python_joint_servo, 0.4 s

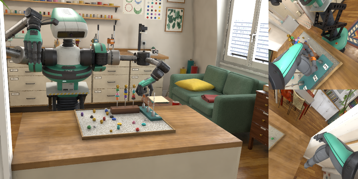R joints 116 42 -67 91 -105 98 -136, 575 -176 357, 0 0 -100, 100 0 0, 96, tips 15 -12 123, 21 106 124, 4 106 125, -13 107 122, -28 104 102. L joints 96 88 -86 92 126 -98 -100, 393 426 99, 0 0 -100, 27 96 0, 7, tips 18 -31 106, 19 -61 108, 6 -45 64, -10 -41 57, -22 -41 52. Torso joints 218. Base. Camera 1923 -144 563, -92 30 -25, 30 95 5
right.servo_j([2.018, 0.741, -1.178, 1.587, -1.840, 1.710, -2.367])
right.gripper.move(0.096)
right.move_thumb(0.015, -0.012, 0.123)
right.move_index(0.021, 0.106, 0.124)
right.move_middle(0.004, 0.106, 0.125)
right.move_ring(-0.013, 0.107, 0.122)
right.move_little(-0.028, 0.104, 0.102)
left.servo_j([1.668, 1.540, -1.500, 1.601, 2.200, -1.702, -1.740])
left.gripper.move(0.007)
left.move_thumb(0.018, -0.031, 0.106)
left.move_index(0.019, -0.061, 0.108)
left.move_middle(0.006, -0.045, 0.064)
left.move_ring(-0.010, -0.041, 0.057)
left.move_little(-0.022, -0.041, 0.052)
torso.move(0.218)
base.move(0.000, 0.000, 0.000)

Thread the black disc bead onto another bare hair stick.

left.servo_j([1.672, 1.539, -1.496, 1.601, 2.201, -1.708, -1.735])
left.gripper.move(0.013)
left.move_thumb(0.017, -0.026, 0.106)
left.move_index(0.017, -0.069, 0.108)
left.move_middle(0.006, -0.045, 0.070)
left.move_ring(-0.010, -0.040, 0.064)
left.move_little(-0.021, -0.039, 0.058)
